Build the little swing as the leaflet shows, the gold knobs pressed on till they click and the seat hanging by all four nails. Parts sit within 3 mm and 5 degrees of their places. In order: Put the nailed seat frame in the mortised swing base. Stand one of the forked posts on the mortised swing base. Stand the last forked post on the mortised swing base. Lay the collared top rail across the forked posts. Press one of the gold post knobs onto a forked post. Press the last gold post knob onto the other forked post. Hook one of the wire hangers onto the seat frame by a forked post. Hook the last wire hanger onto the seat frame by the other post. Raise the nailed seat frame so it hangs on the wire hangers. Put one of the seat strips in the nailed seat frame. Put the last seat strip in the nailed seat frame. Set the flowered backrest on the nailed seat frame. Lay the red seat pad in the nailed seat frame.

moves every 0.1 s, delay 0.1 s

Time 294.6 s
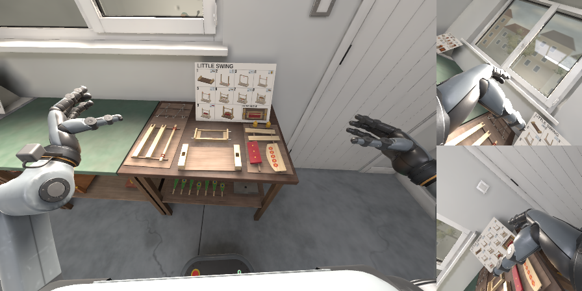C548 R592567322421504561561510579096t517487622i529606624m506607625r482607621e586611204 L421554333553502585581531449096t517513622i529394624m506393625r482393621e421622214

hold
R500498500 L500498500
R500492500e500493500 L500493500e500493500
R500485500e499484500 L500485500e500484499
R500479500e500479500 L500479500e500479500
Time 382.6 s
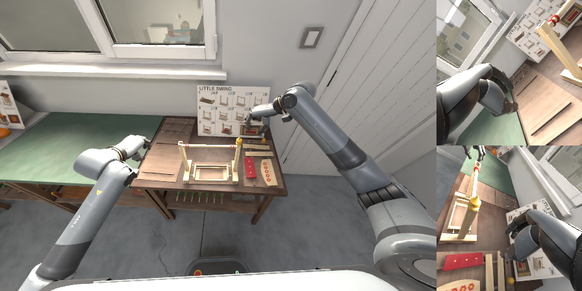C548 R543611371498600502419497559034t517521624i526572625m506573625r487541566e598590280 L421618349490592539476535410030t517477624i526430625m506430625r487460566e398613226

R530542534500509500500
R531542534500509500500
R531542534500509499500
R530541533501509499500
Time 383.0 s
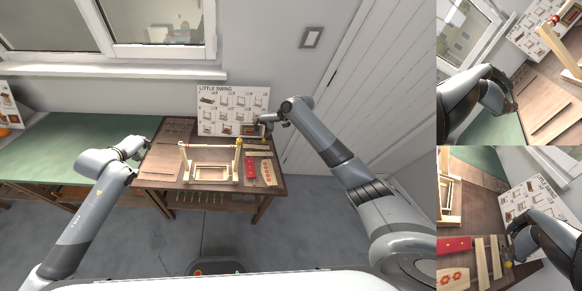C548 R557629386498600501428498569034t517521624i526572625m506573625r487541566e593591284 L421618349490592539476535410030t517477624i526430625m506430625r487460566e398613226

R529540532501509499500
R524535526500508499500
R517530518500507500500
R509524510501505500500
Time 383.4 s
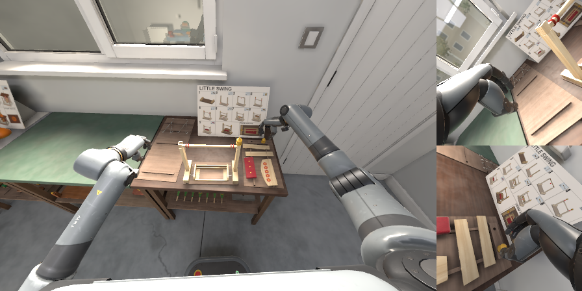C548 R568644397497600500437498577034t517521624i526572625m506573625r487541566e585590291 L421618349490592539476535410030t517477624i526430625m506430625r487460566e398613226

R503518504501503499500
R500512501
R499506500
hold
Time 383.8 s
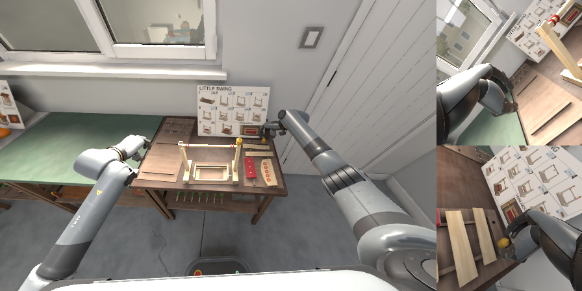C548 R569650398498600501439498579034t517521624i526572625m506573625r487541566e583591293 L421618349490592539476535410030t517477624i526430625m506430625r487460566e398613226

hold
R500500500
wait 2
R499506501501500500500
R498512501502501501500
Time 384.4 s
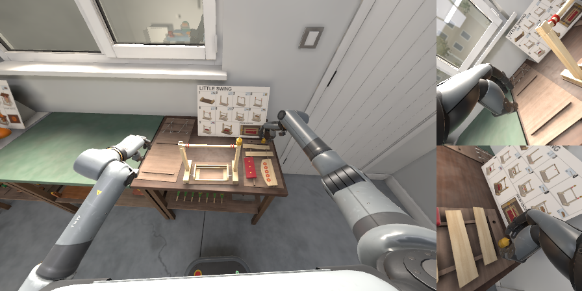C548 R568651399498600502439498579034t517521624i526572625m506573625r487541566e582591293 L421618349490592539476535410030t517477624i526430625m506430625r487460566e398613226

R499513501
R500511500
R499508500
R500506500
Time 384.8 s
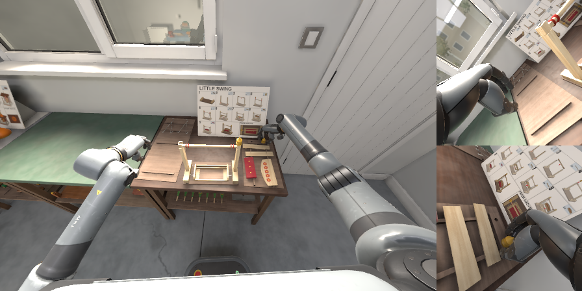C548 R568656399497600503440496580034t517522624i526572625m506573625r487541566e580592293 L421618349490592539476535410030t517477624i526430625m506430625r487460566e398613226

R500503501
hold
hold
hold
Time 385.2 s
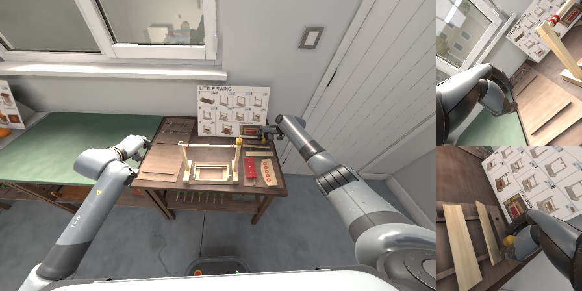C548 R568656399497600503440496580034t517522624i526571625m506573625r487541566e580592294 L421618349490592539476535410030t517477624i526430625m506430625r487460566e398613227

hold
Rt500505500i499494500m500495500
hold
Rt500505500i499493500m500495500
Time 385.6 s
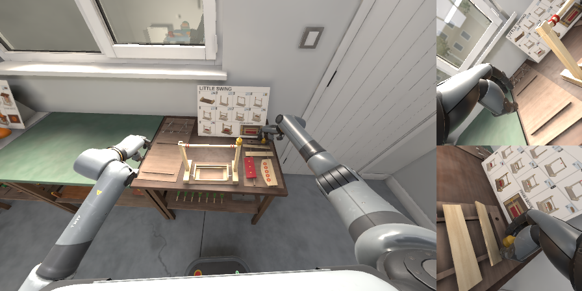C548 R568656399497600503440496580027t517525624i525568625m506569625r487541566e580592294 L421618349490592539476535410030t517477624i526430625m506430625r487460566e399613226

Rt500504500i499493499m500495500
Rt500499500i499492499m500495500
Ri499493500m500495500
Ri499495500m500495500
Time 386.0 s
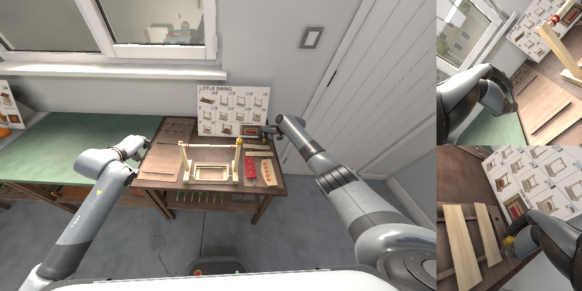C548 R568656399497600503440496580020t517526624i525561625m506563625r487541566e580592294 L421618349490592539476535410030t517477624i526430625m506430625r487460566e398613226

Ri500500499m500494500
Rt500503500i500497499m500499499
Rt500507499i500495499m500498499r500500499
Rt501511498i499494499m500496498r500500497
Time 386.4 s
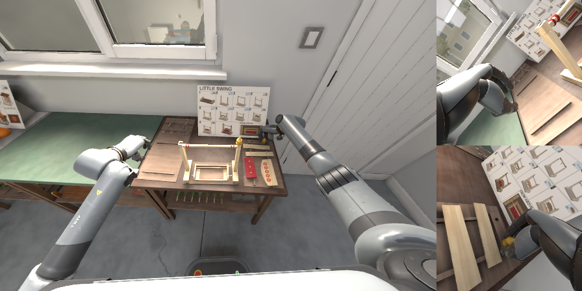C548 R568656399497600503440496580018t517526624i525559625m506561625r487541566e580592294 L421618349490592539476535410030t517477624i526430625m506430625r487460566e399613226

Rt501511497i499493498m500495498
Rt500512496m500494497r500500497
R501500500t500516495i499491496m500492496r500500497
R500498500t500517495
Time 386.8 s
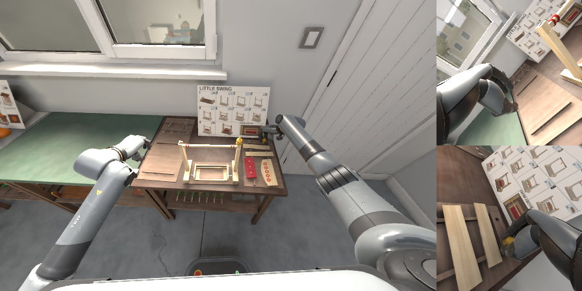C548 R568656399497600503440496580015t518528623i524558624m506561624r487541562e580592294 L421618349490592539476535410030t517477624i526430625m506430625r487460566e399613226

R500495500r500500497
R500494500t501510498i500495499m500494498
R500493500r500501497
R500491500
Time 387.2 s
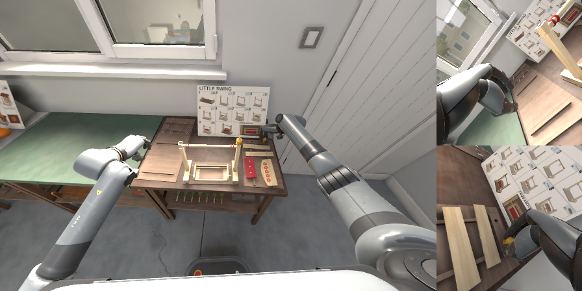C548 R568654399497600503440496580012t517530623i524557624m506560624r487541559e581592293 L421618349490592539476535410030t517477624i526430625m506430625r487460566e398613226

R500488500r500501498
R498486499
R493483496
R485480491
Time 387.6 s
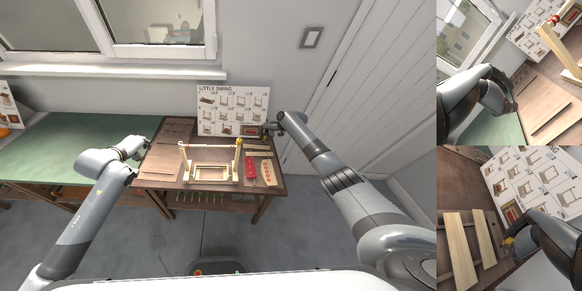C548 R566648398497600503440496580012t517530623i524556624m506560624r487542557e584592291 L421618349490592539476535410030t517477624i526430625m506430625r487460566e398613226

R473476484
R463474478t502512497i499494498r500501500
R456473475t502514496i499493497m500493497
R453473474500499500500t502515495i499492497m500492496
